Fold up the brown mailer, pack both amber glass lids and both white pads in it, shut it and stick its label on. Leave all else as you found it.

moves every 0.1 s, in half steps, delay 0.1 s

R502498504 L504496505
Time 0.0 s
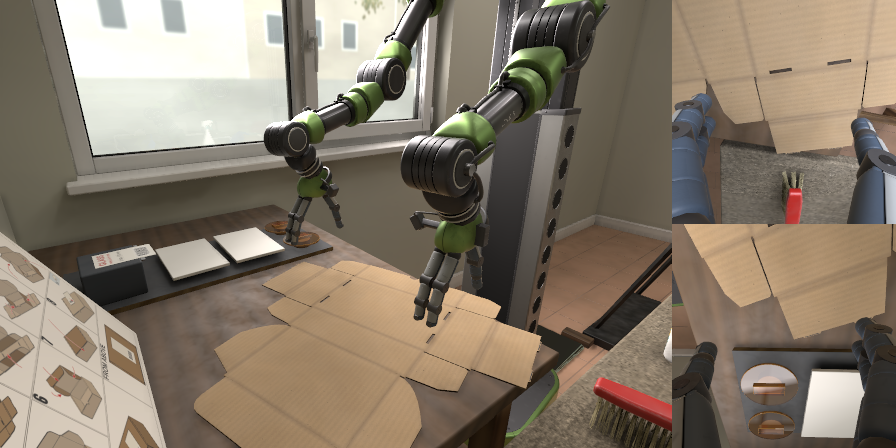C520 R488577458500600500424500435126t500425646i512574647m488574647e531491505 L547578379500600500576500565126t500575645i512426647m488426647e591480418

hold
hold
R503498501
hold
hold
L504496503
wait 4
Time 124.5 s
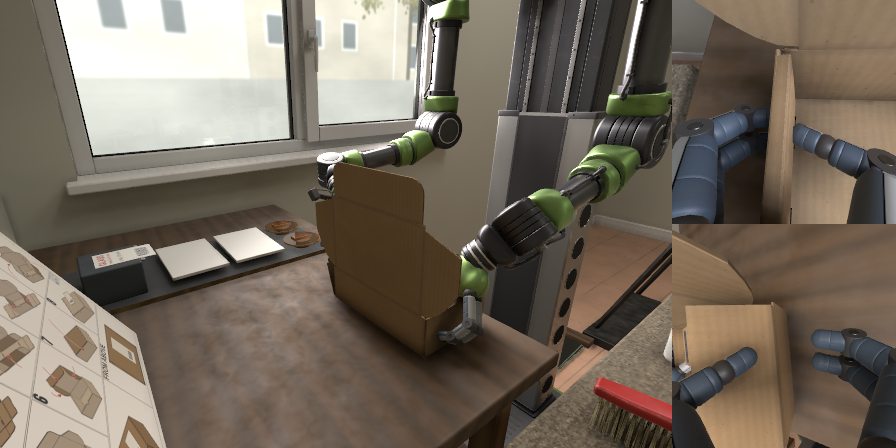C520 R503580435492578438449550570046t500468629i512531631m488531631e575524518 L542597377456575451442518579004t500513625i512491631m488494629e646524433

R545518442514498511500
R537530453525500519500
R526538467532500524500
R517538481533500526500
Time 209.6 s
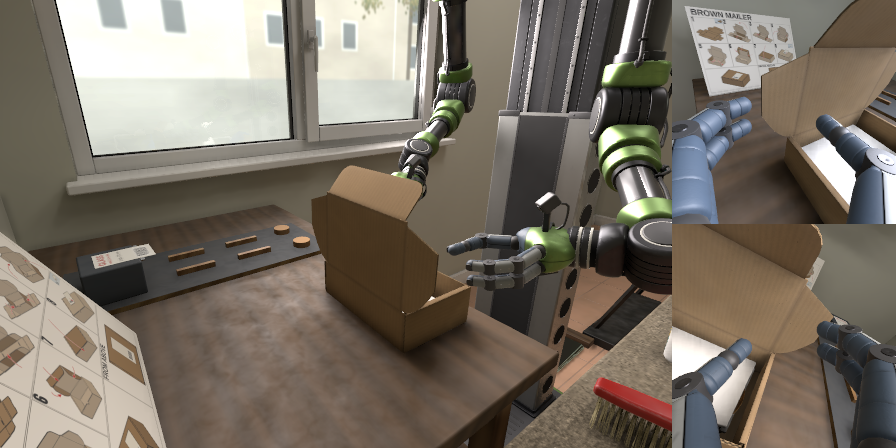C520 R518556440424515436438453563062t500460646i512539646m488539647e598502547 L546558372401512497497501600061t500540646i512461647m488461647e634511424

R452504515473472476500 L430500479500498504500
R446504517472470474500 L430500489501490502500
R443506519471468472500 L441502511500482500500
R443508521473468471500 L454500534500474500500
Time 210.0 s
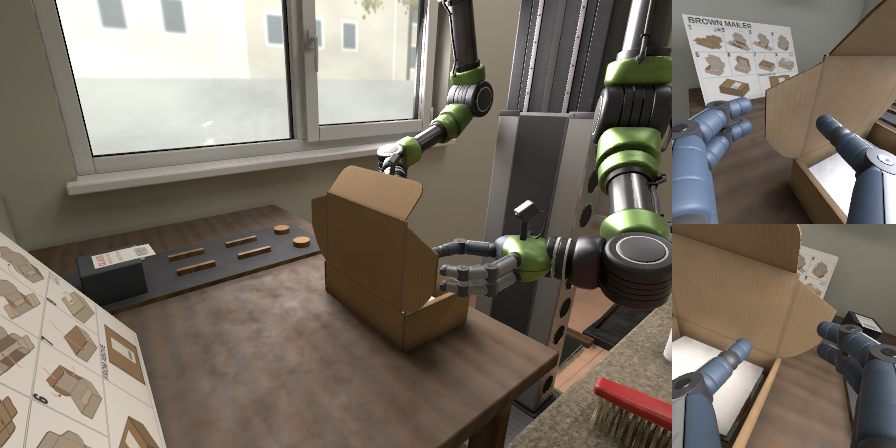C520 R510557442437514424424472558062t500460646i512539646m488539647e599506530 L535558369400509495495501600061t500540646i512461647m488461647e631511419

R440508518473468471500 L472500538500476500500
R437508513473468471500 L487498528500482500500
R433504495478474477500 L496498515
R429502472486484485500
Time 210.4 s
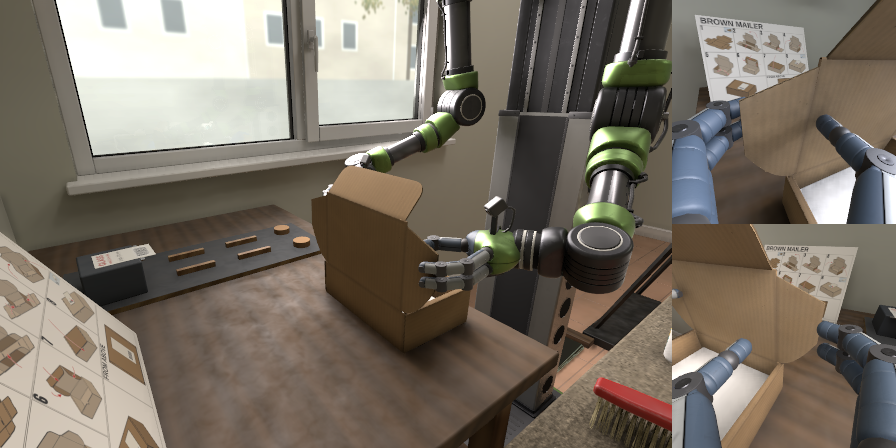C520 R501559444453510412412493546062t500460646i512539646m488539647e582511520 L530559373402509483483501599061t500540646i512461647m488461647e634511425

R437498453494496492500
R454500442498508496500
R483500442500518500500
R510500444500526500500
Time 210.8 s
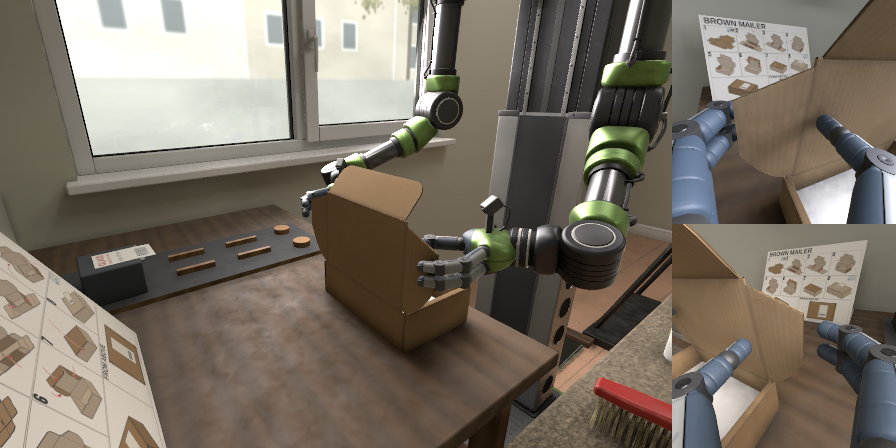C520 R491559437455509411411499545062t500460646i512539646m488539647e572511517 L530559373402509482482501598061t500540646i512461647m488461647e634511425

R525500459500526500500
hold
R512500492
hold
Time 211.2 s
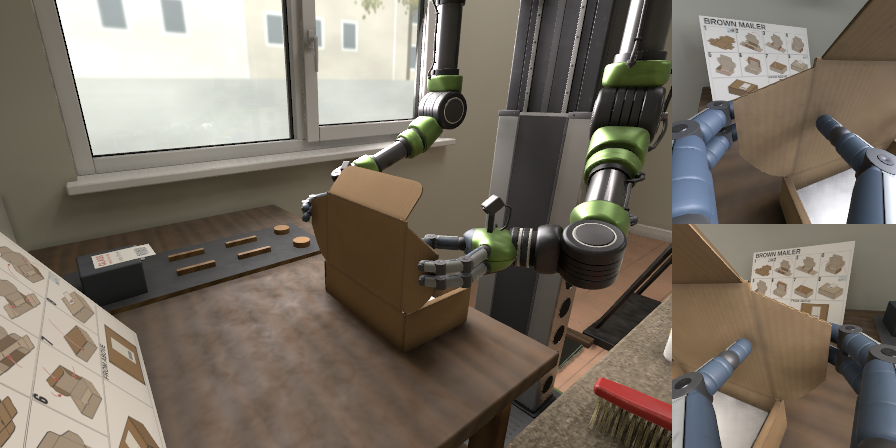C520 R493559430445509417417499555062t500460646i512539646m488539647e577511519 L530559374402509482482501598061t500540646i512461647m488461647e635511425

hold
hold
hold
hold
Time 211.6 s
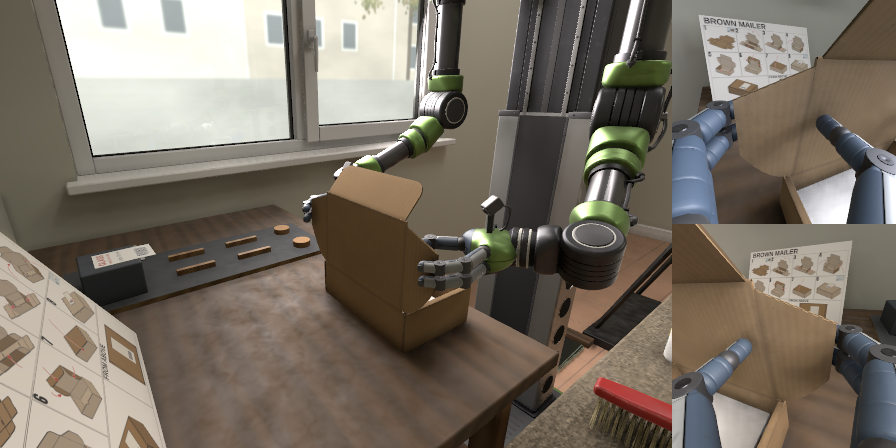C520 R493559430444509417417499556062t500460646i512539646m488539647e577511519 L530559373402509482482501598061t500540646i512461647m488461647e634511425

hold
R503498501 L503500501
R503498501
hold
L503498501
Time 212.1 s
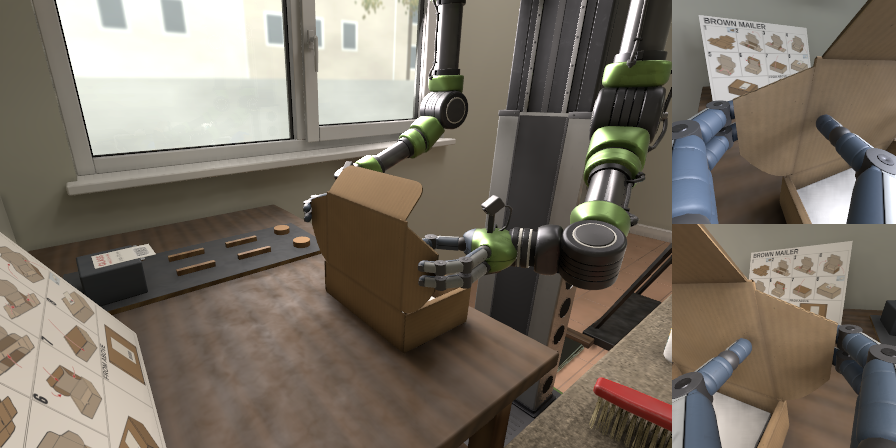C520 R493559430445509417417499556062t500460646i512539646m488539647e577511519 L530559373402509482482501598061t500540646i512461647m488461647e634511425

hold
L503498501
hold
R503498501500504500500 L501498502500498500500
R507498501500516500500 L503498505500484500500
R512498501500532500500 L505498511501470502500
R517498503498542501500 L511498517501458502500
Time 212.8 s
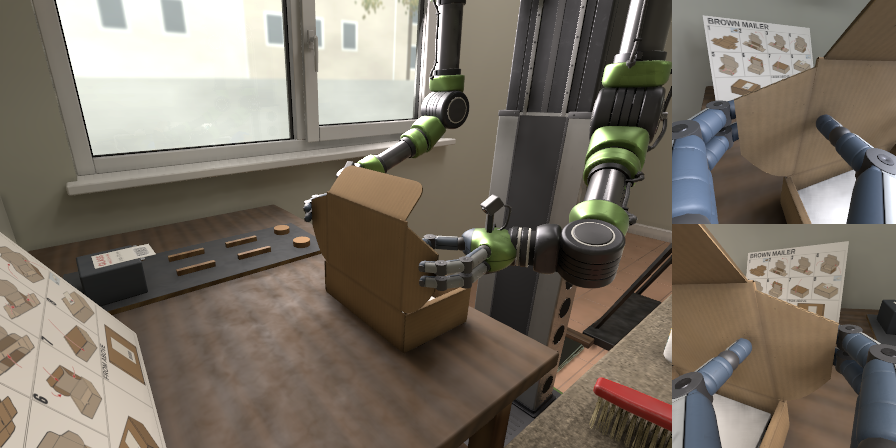C520 R494559430439509421421499561062t500460646i512539646m488540646e580511521 L530559374403509476476501597061t500540646i512461647m488461647e637511428

R522498505498548501500 L511498519501454502500
R524498504498548501500m500499500 L512498521501452502500
R530500503500546500500 L511498522501450502500
R542502500499536498500m500498500 L509498522501450502500m500502500
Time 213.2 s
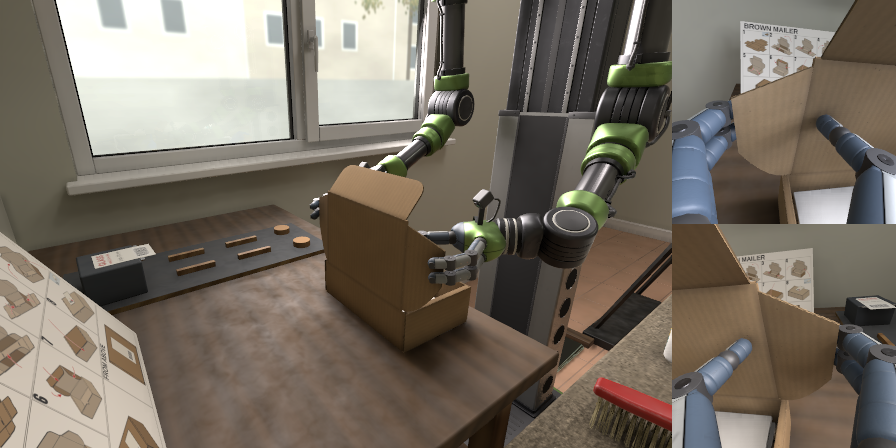C520 R497558431421507440440500580063t500460646i512539646m488541647e585510528 L532558376413508452452500588062t500540645i512461647m488459647e646510435

R556502497502524499500t500499499 L509500527500452500500
R566502490m500497500 L510500539500462500500t500501500
R570500484502502499500m500496500 L511502555501478497500m500503500
R564500480500488500500i500498500 L513500563501500497500
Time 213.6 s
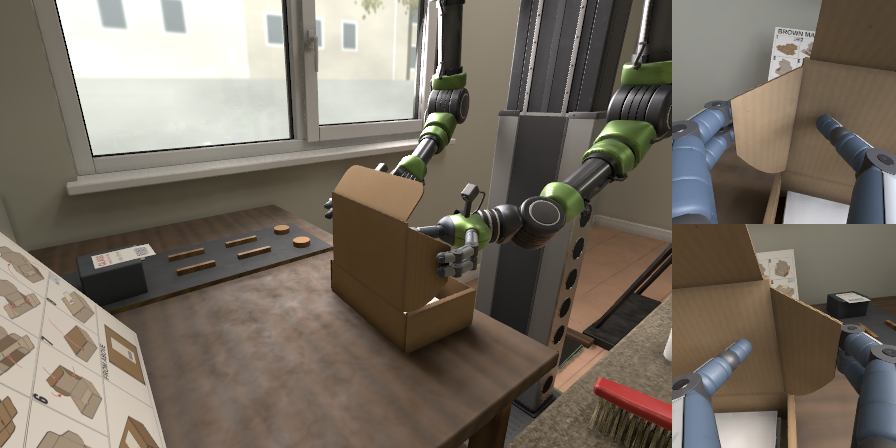C520 R505559430415509448448500585065t500460645i512541646m488541647e584509535 L533558381425508434434499575064t500540645i512460647m488459647e654509435

R553498481498474501500m500495500 L513500563499520498500m500504500
R544498485498462501500t500500501m500495500 L511498555498536501500m500504499
R532498493500458500500i500497500 L509500547498544501500
R504500518503464501500m500495500 L508502543499548498500i500502499m500504499
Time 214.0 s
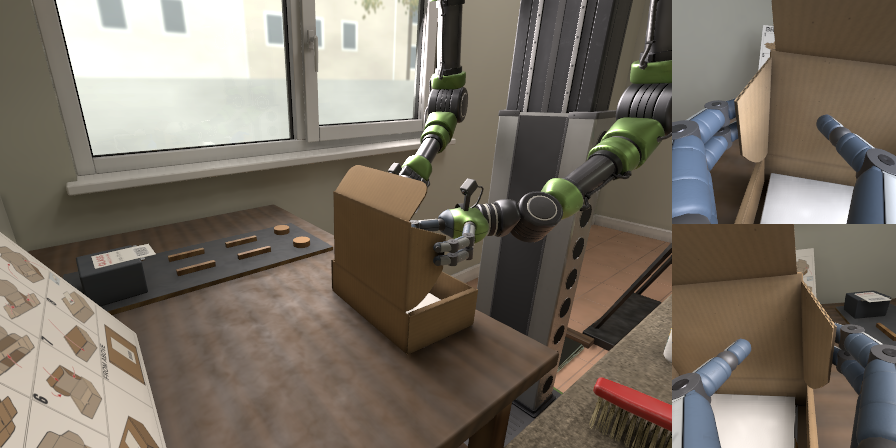C520 R513558427424508435435500576064t500459646i512541647m488540647e586508536 L535558390417507445445500584063t500540645i512460647m488460646e657508437

R474502542503472501500m500495500 L510502531499546498500
R449502560502480499500i500497500 L520502495499538498500m500504500
R446502571502482499500 L530502456499528498500i500503500
R463504589502484499500i500501500 L534502428499520498500
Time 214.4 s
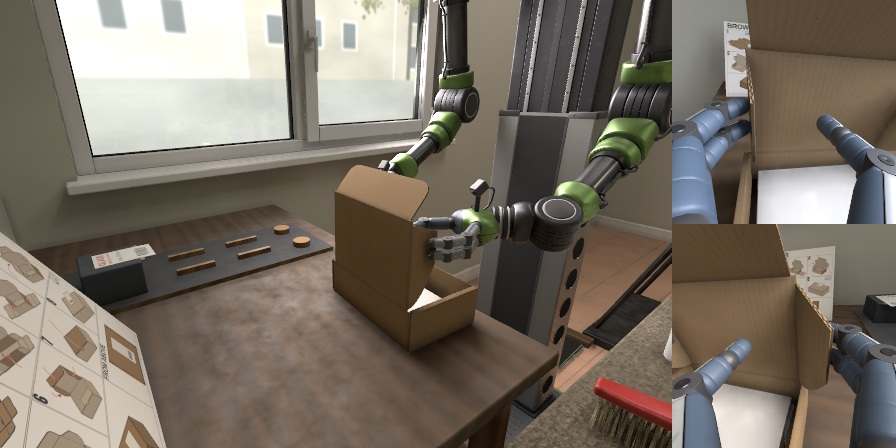C520 R508558434434508425425500566061t500459646i512538647m488537647e591508530 L537558391407508465465501594062t500540645i512461646m488462646e652509440

R485502601503488496500m500501500 L541502420501516497500i500500501
R491492600506494486500m500503500 L563500429502514499500
R487480587509500473500 L586498445504512498500m500498500
R477470562514506464500 L590490456511508490500
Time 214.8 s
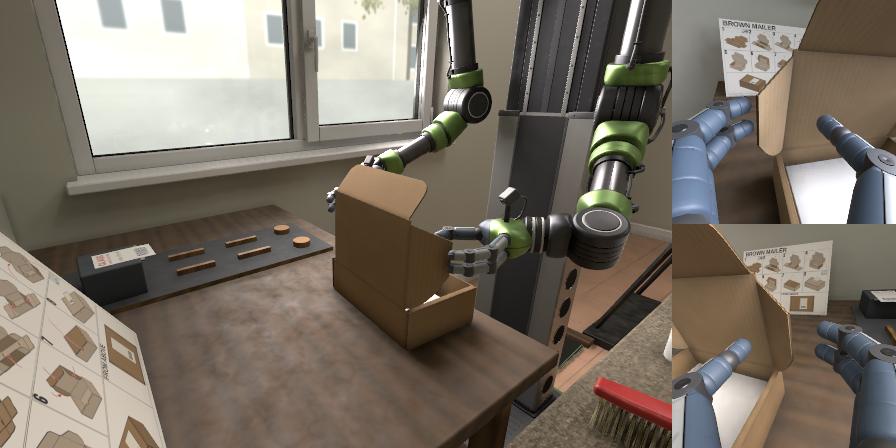C520 R505558449439514422421503562062t500459646i512539647m488538647e597508524 L546559380404509474474500596061t500540645i512461647m488463646e644510440

R470468544515510457500 L575480461520500481500
R463464529516512455500 L549474467527494473500
R460464524516514455500 L526470472532490469500m500499500
R459464520516514455500 L512468474535488467500
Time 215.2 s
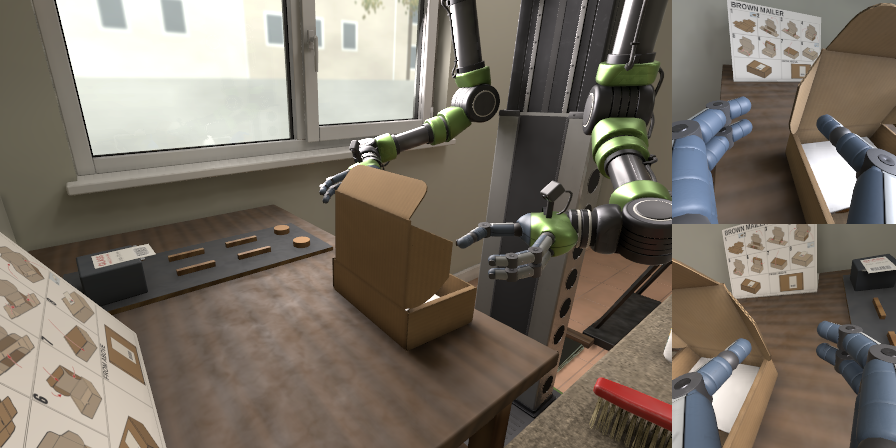C520 R499553455441536427427515567063t500459646i512539647m488539647e599507522 L556556375406524475472491596062t500540645i512461647m488462646e643509444

R461466517517514454500 L506468475535486467500
R464466509517514454500 L504468476535486467500
R468468498517514454500 L504468476534486465500
R471468485516514455500 L500468478536486465500
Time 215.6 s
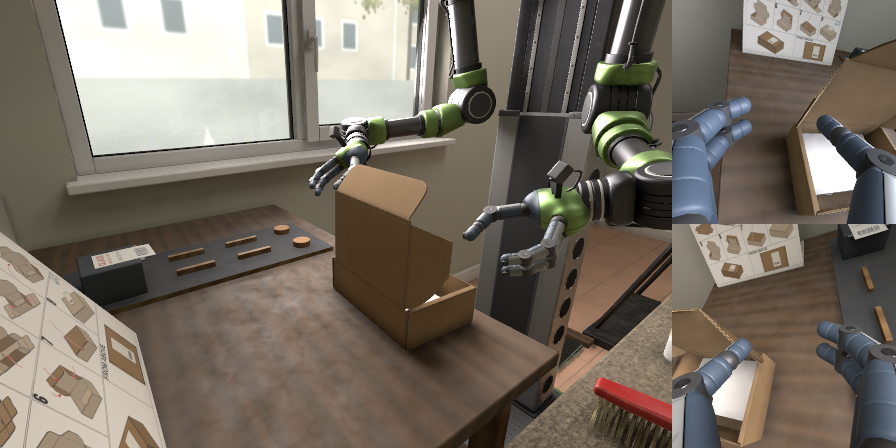C520 R493549457448557436438526574063t500459646i512539647m488539647e595508521 L556552370415546476463479590062t500540645i512461647m488461646e643509445

R473470476516514455500 L496468478536486465500
R475472468515514453500 L485470478537488466500
R479474461517514452500 L474470479535488467500
R479476457517514452500 L464470482535488467500
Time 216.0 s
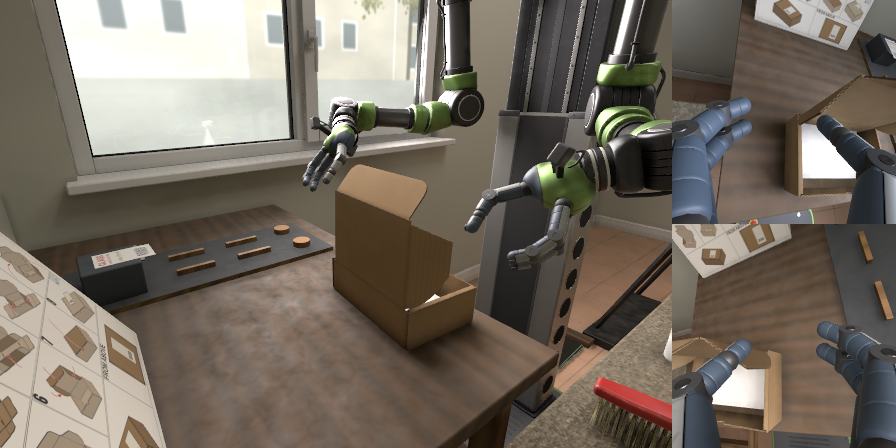C520 R489545453460574445451534581063t500459646i512539647m488539647e586510521 L555547367427566481452469582062t500540645i512461647m488461646e642510440

R480476454517514454500 L456470483535486467500
R479476452516512455500 L450472484537486466500
R482476453516512455500 L446472484537486466500
R483478451515514453500 L444472485536486465500
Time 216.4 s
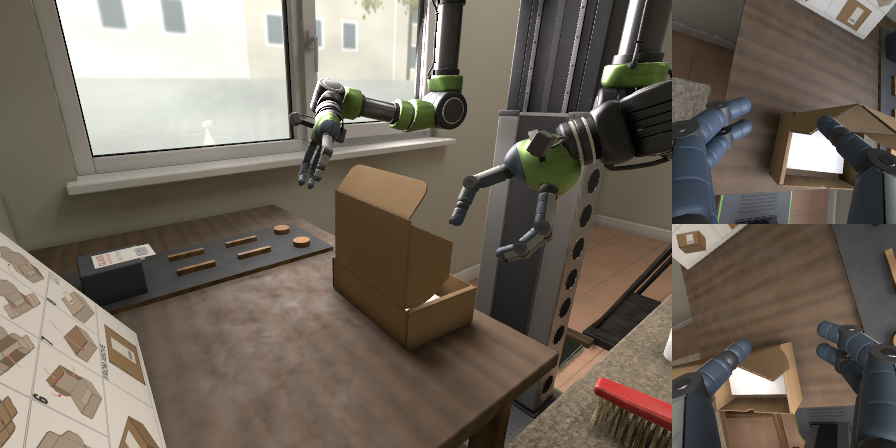C520 R486542445478587455466536587063t500459646i512539647m488539647e572511517 L547544364442581491440464571062t500540645i512461647m488461646e637511429

R488482448516514455500 L442472486534486465500
R502502441513510463500 L441474489535488467500
R519522435510506475500 L439482494533488468500
R535540434505504487500 L441500515528490475500
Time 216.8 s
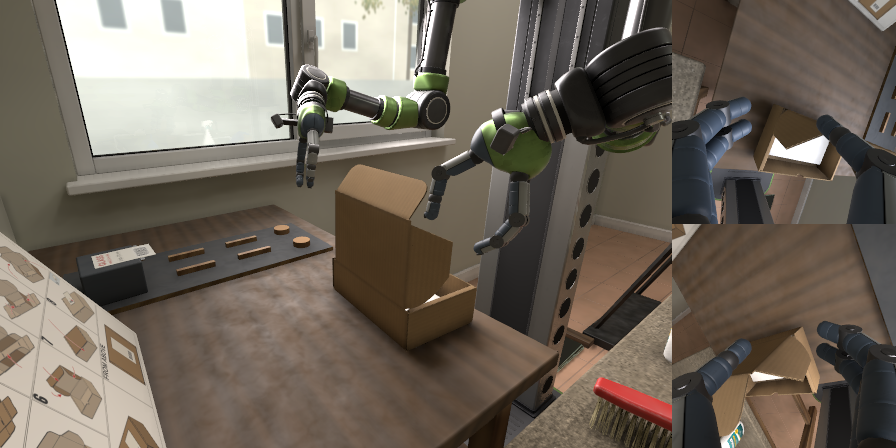C520 R486542436495593463480535591063t500459646i512539647m488539647e561510512 L538540362458591505428464559062t500540645i512461647m488461646e627510416

R542544440 L444520536520492481500
R534534461 L452538557
L461544561
L476534547
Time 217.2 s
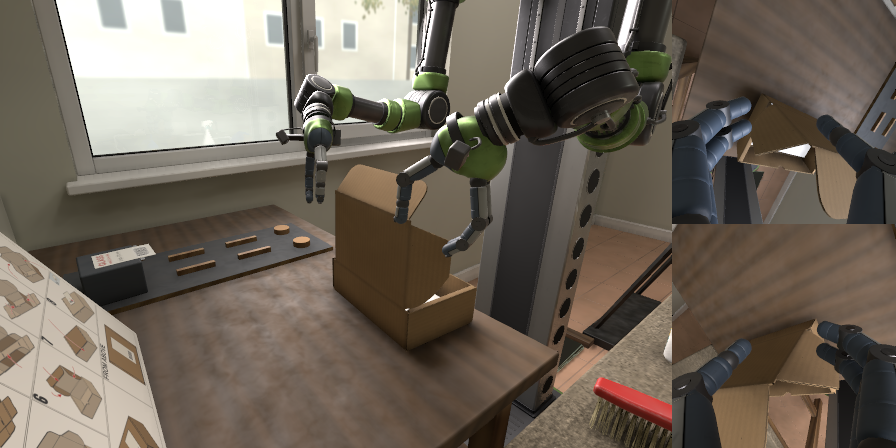C520 R491547428497593464482535592063t500459646i512539647m488539647e562510511 L530545369466593511423465554062t500540645i512461647m488461646e623510414

hold
R500500500 L495506509
L499502503
hold
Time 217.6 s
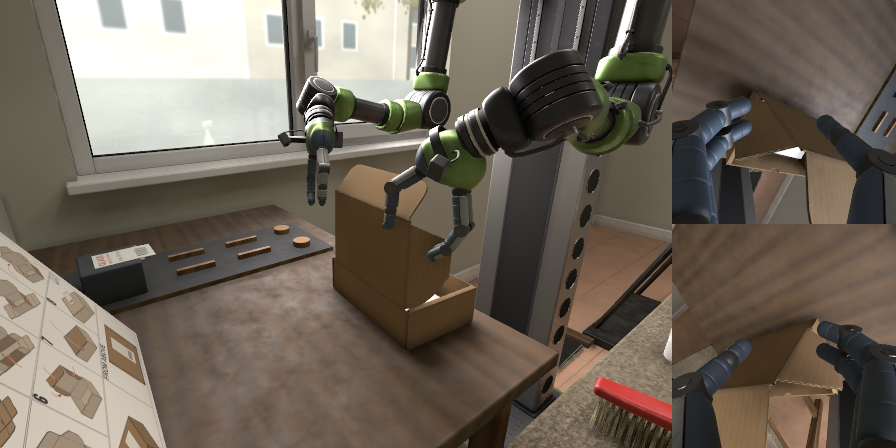C520 R491548428497593464482535592063t500459646i512539647m488539647e562510511 L528548372466593511423465554062t500540645i512461647m488461646e623510415

hold
R503498501
hold
R511502504499510498500 L505502506504492498500
R521506507499524494500 L511506517508478498500
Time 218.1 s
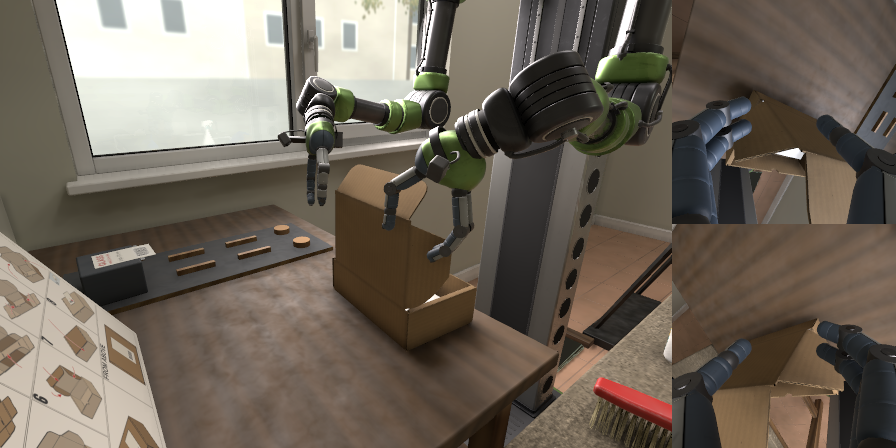C520 R491548428497593464482535592063t500459646i512539647m488539647e563511511 L528548372465593511423465554062t500540645i512461647m488461646e624510416

R532510511497536490500 L515512526512466497500
R539510512497544490500 L518514533513460498500
R544510512497548490500 L514512538513462498500
R544510508497548490500 L508510543510470497500
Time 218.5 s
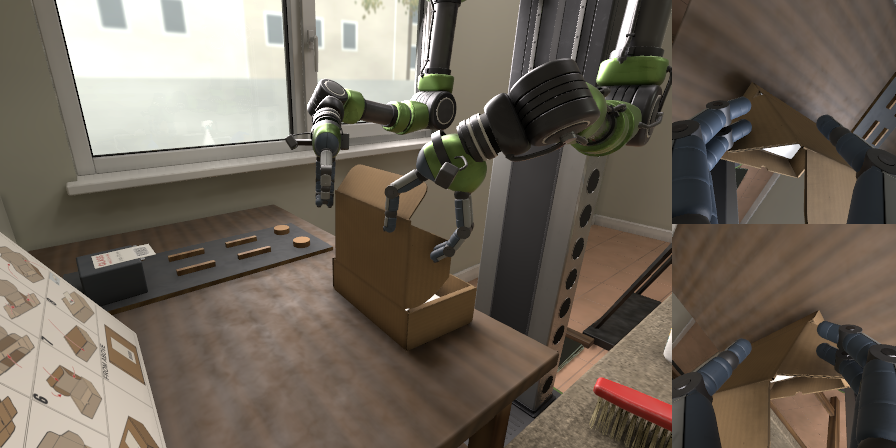C520 R496549430494593464501536593063t500459646i512539647m488539647e571511516 L530550376465593511415464537062t500540645i512461647m488461646e630511422

R542508495 L500506547503488501500
R540506478499512498500 L497504548496508506500
R541504475496492506500 L505506542491522513500
R546506484492478515500 L521510539489528523500
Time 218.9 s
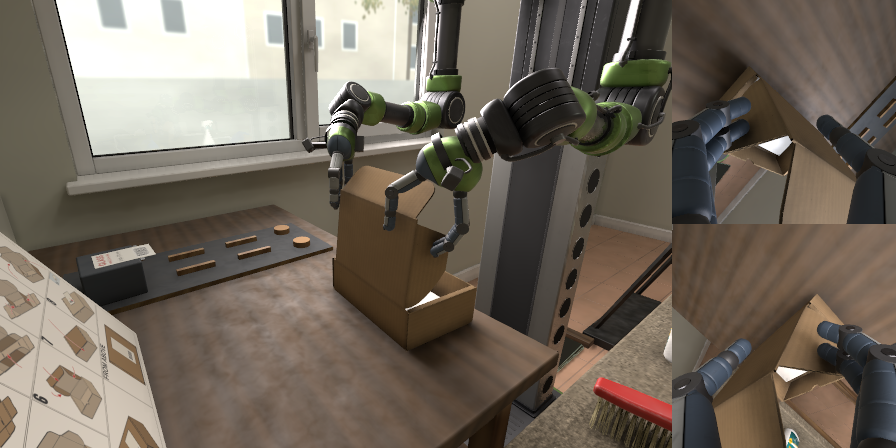C520 R502551429492593465517536592063t500459646i512539647m488541647e576511520 L530551383464593510413462532063t500540645i512461647m488459646e634511425

R553512503483472524500 L537514535489526532500m500503501
R558518518474476528500m500497500 L551518535488520539500
R560522531467480532500m500496500 L556524533490516543500
R560528536465484533500 L555530531490514543500m500503500
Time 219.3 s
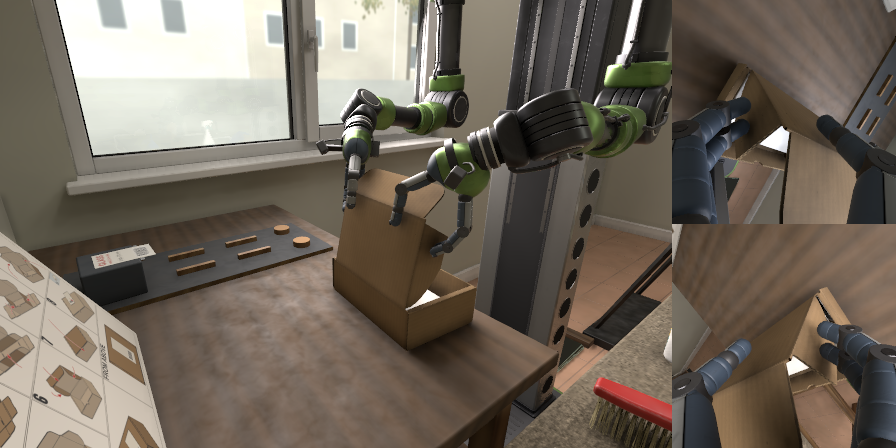C520 R510553428486588455500545589064t500459646i512539647m488541647e584510528 L535553388450586510426451546063t500540645i512461647m488460647e642511433

R555536535466484535500m500496500 L552536530490514543500
R552542533466484535500m500496500 L549540527487516542500
R548546530468482535500m500496500 L545544525486518540500t500499500m500503500
R544548530470480535500m500496500 L542546522483520539500
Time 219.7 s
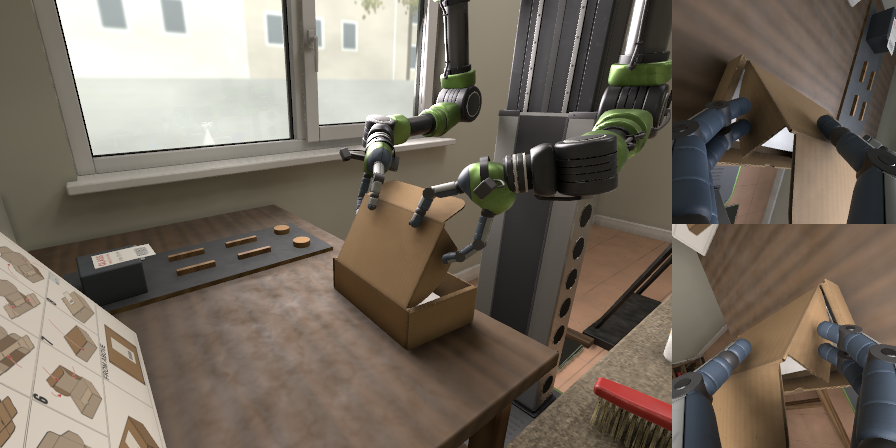C520 R519558433476575438482559579063t500459646i512539647m488540646e595507535 L543558393432573510443439556063t500541645i512461647m488461647e647509440

R537548526475476536500 L536546518481524534500
R533546522482472536500 L530544516479526530500
R525536515488476530500 L521534512482522522500
R515522508 L512520507486514513500
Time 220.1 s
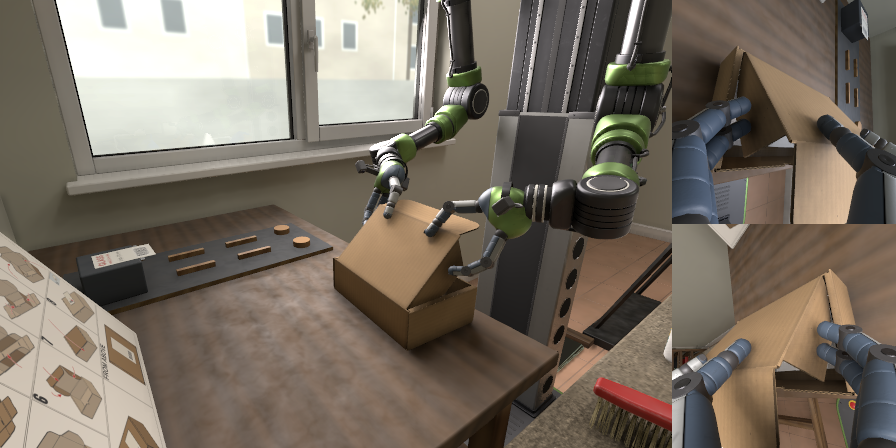C520 R524565437472561426460563567063t500459646i512539647m488539647e598506534 L548565396421560513463437568063t500541645i512461647m488461647e646510441

L507508505494508505500m500503499
L504502503
Rt500501499 Lt500499500
hold
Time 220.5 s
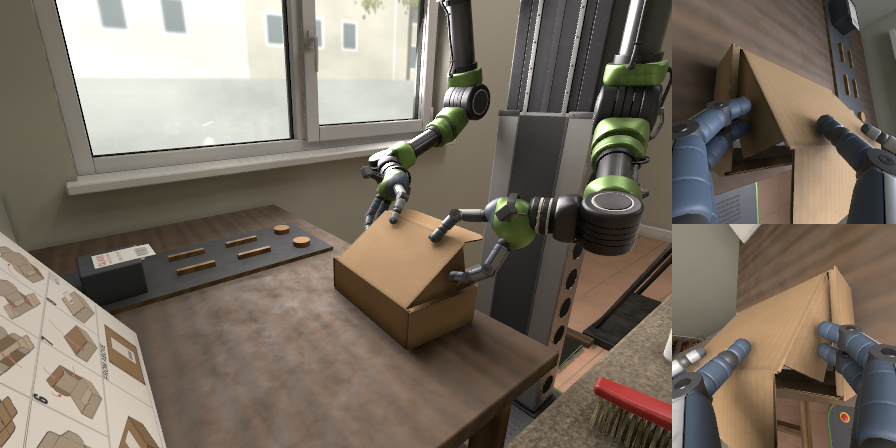C520 R525567438472558423453562564063t500459646i512539647m488539647e597506533 L549567396420558514468439572063t500541645i512461647m488460646e645510440

Rt500500499i500501500m500499500
R498484505502498504500t500491500i500510500m500508500 L505488496496502497500
R494462514505494506500t500485500i500513500m500514500 L510470484494506492500
R486430518505488511500t500485500i500510500m500514500 L507454479489510483500m500504500
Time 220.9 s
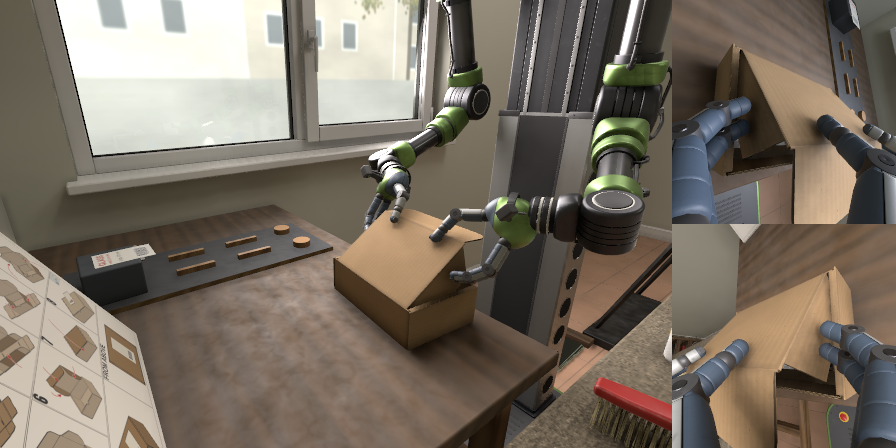C520 R525565438472558424452560564078t500451645i512547647m488546647e598506533 L550566396421559514468440573062t500541646i512461647m488461646e645510440

R479404512503482514500t500494500m500507500 L499446476488512470500t500498500m500502500
R475386503500478518500t500501500m500501500 L490446476486512462500m500499501
R471378496497474521500 L484446477485512456500t500499500m500498501
R480394487497470526500 L478450477485510456500m500498500
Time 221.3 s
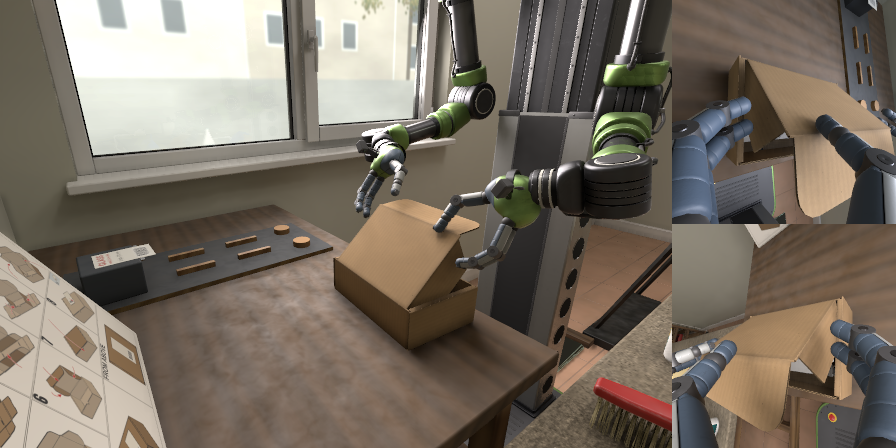C520 R522549439475556421440555558089t500446645i512551647m488552647e600506531 L549558392434574514463452580061t500539646i512461647m488462647e644510437

R495422476498468528500 L474454479487510455500
R514452464497464530500 L462464485487510455500t500501500
R525474456497462530500 L444480494484512454500
R531484454496462533500 L419500504484512454500
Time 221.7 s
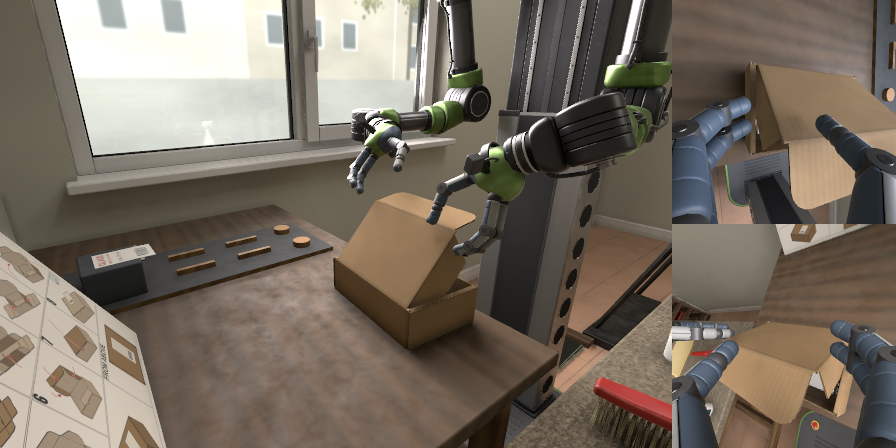C520 R522538434482552416422544545088t500447645i512551647m488552647e594508529 L544552389455589511458468585061t500540646i512461647m488461646e637511428

R533492453496462533500 L397518512484512454500
R534498452497464530500 L382530518485512456500
R536508451497466526500 L375536521485512456500
R537524453498474519500 L378544524486510458500
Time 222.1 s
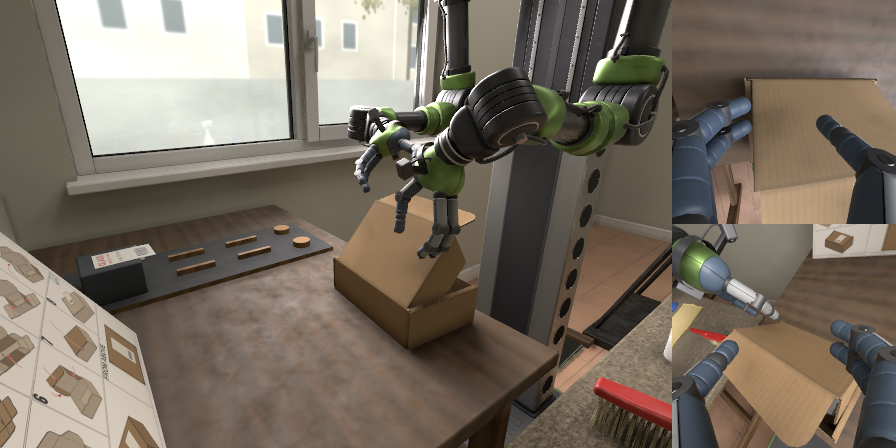C520 R527538426490548413409530527088t500447645i512551647m488552647e588509528 L527557391480598506458486590062t500540646i512461647m488461646e619509417

R539542457499484512500 L385552529488510461500
R533540466 L408568534490508471500
R523528482 L437582540494506483500
R513512494 L465592542
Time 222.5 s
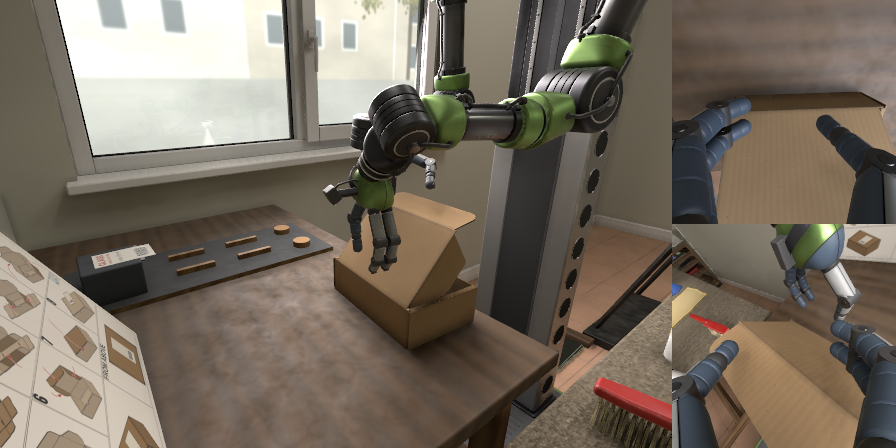C520 R532544420494547412405526520088t500447645i512551647m488552647e585510528 L511568395499600501461499592062t500540646i512461647m488461646e598502411

L484594541
R504500500 L498584532498500501500
L509572522
L512552512
